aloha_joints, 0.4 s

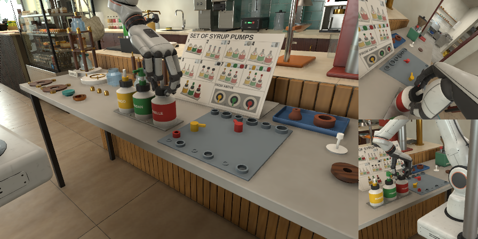R joints -4 20 106 -62 81 99, 572 -95 124, -1 1 -100, -15 -99 -1, 52, tips 21 30 176, 34 103 178, 9 103 178, -14 58 93, -31 56 83. Torso joints 478. Base. Camera 19 -576 338, 73 55 -41, 59 -81 -4
[-0.072, 0.357, 1.854, -1.076, 1.410, 1.732, 0.38, 0.021, 0.030, 0.176, 0.034, 0.103, 0.178, 0.009, 0.103, 0.178, -0.014, 0.058, 0.093, -0.031, 0.056, 0.083, 0.478, 0.000, 0.000, 0.000]

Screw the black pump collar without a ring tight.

[0.004, 0.119, 2.178, -1.120, 0.749, 1.444, 0.38, 0.021, 0.030, 0.176, 0.034, 0.103, 0.178, 0.009, 0.103, 0.178, -0.014, 0.058, 0.094, -0.030, 0.055, 0.085, 0.478, 0.000, 0.000, 0.000]
